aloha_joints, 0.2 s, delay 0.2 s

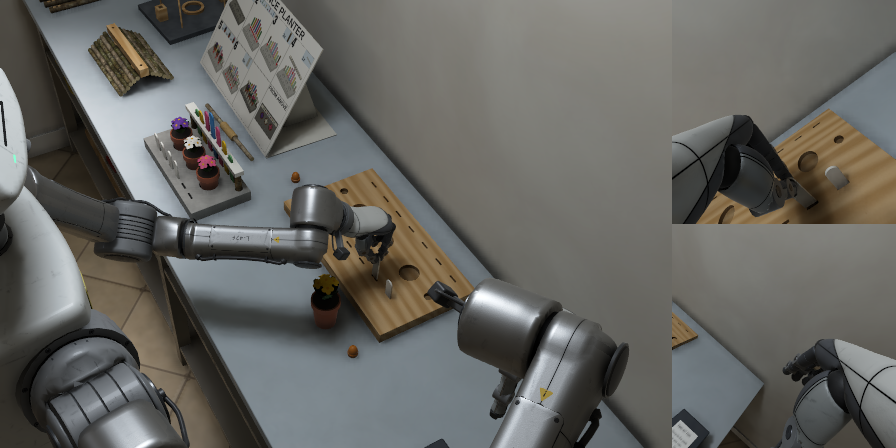R joints -1 101 23 105 -86 73 -160, 496 -459 515, 0 0 -100, 100 0 0, 104, tips 9 -10 133, 25 112 135, 7 113 135, -11 113 131. L joints 32 12 -40 82 1 -63 44, 719 55 93, 14 -2 -99, -98 14 -14, 0, tips 18 -44 133, 18 -56 135, 7 -47 74, -11 -43 66. Torso joints 893. Base. Camera -15 -723 1327, 43 53 -73, 79 -61 2
[0.565, 0.214, -0.702, 1.432, 0.012, -1.091, 0.769, 0.00, 0.018, -0.044, 0.133, 0.018, -0.056, 0.135, 0.007, -0.047, 0.074, -0.011, -0.043, 0.066, -0.014, 1.759, 0.401, 1.840, -1.493, 1.274, -2.791, 1.00, 0.009, -0.010, 0.133, 0.025, 0.112, 0.135, 0.007, 0.113, 0.135, -0.011, 0.113, 0.131, 0.893, 0.000, 0.000, 0.000]

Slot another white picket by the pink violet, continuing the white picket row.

[0.584, 0.297, -0.651, 1.656, 0.106, -1.282, 0.723, 0.00, 0.023, -0.084, 0.109, 0.027, -0.016, 0.107, 0.007, -0.047, 0.069, -0.011, -0.045, 0.062, -0.013, 1.760, 0.402, 1.841, -1.492, 1.275, -2.790, 1.00, 0.009, -0.010, 0.133, 0.025, 0.112, 0.135, 0.007, 0.113, 0.135, -0.011, 0.113, 0.131, 0.892, 0.000, 0.000, 0.000]
